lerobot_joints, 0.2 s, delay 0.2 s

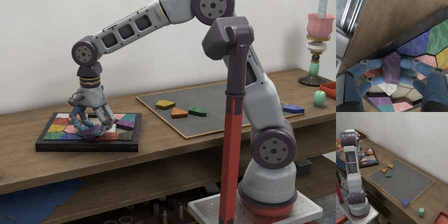R joints -55 20 99 0 61 20, 626 434 43, 0 0 -100, 82 57 0, 35, tips 19 -27 130, 18 24 130, -18 23 130, -18 -24 131. Torso joints 176. Camera -587 785 620, 83 -41 -38, -44 -90 1
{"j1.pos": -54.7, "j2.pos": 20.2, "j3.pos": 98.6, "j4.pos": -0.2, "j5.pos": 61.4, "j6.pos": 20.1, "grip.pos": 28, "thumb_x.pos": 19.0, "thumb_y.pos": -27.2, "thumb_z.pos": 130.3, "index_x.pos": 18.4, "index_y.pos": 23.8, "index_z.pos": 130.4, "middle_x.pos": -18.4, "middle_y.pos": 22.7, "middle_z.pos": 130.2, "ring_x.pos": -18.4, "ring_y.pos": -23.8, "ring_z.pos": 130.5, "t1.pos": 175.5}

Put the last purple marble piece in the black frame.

{"j1.pos": -55.5, "j2.pos": 20.5, "j3.pos": 98.6, "j4.pos": -2.2, "j5.pos": 61.5, "j6.pos": 21.1, "grip.pos": 16, "thumb_x.pos": 18.4, "thumb_y.pos": -18.8, "thumb_z.pos": 126.5, "index_x.pos": 18.4, "index_y.pos": 8.5, "index_z.pos": 123.3, "middle_x.pos": -18.4, "middle_y.pos": 8.8, "middle_z.pos": 123.4, "ring_x.pos": -18.4, "ring_y.pos": -8.7, "ring_z.pos": 123.5, "t1.pos": 175.5}
